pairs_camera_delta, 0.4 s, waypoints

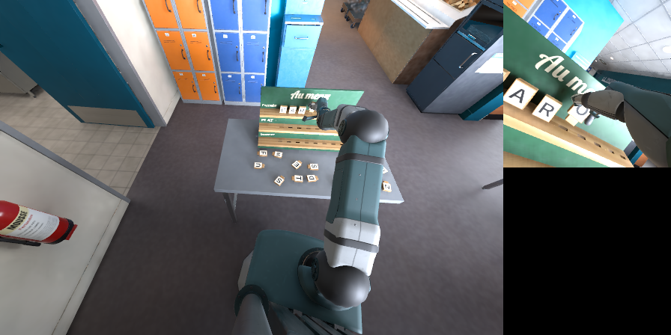R 357 -324 936, 7 -5 100, 26 -96 -6, 0, tips 54 64 108, 21 42 63, 5 50 121. Base. Head 16 58. Camera 828, 0 -54 -84

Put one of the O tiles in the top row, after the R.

position x=+1 y=-1 z=+1 rotation rx=+0.3 ry=+0.1 rz=-0.1 thumb thumb_x=-7 thumb_y=+4 thumb_z=-1 index index_x=-1 index_y=+0 index_z=+0 middle middle_x=+0 middle_y=-1 middle_z=+0 | base forward=+0 left=+0 turn_left=+0.0 | head pan=-0.1 tilt=+0.0
